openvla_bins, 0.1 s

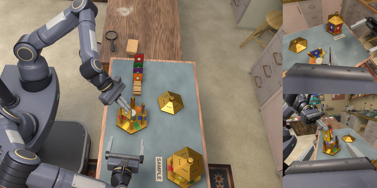R -57 187 922, 8 -67 74, 99 11 -1, 110. L -63 59 997, 59 70 41, -52 71 -47, 3. Base. Camera 1100, 6 -53 -85

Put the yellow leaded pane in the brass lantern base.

128 128 128 128 128 128 254 127 129 130 128 128 128 0 128 128 128
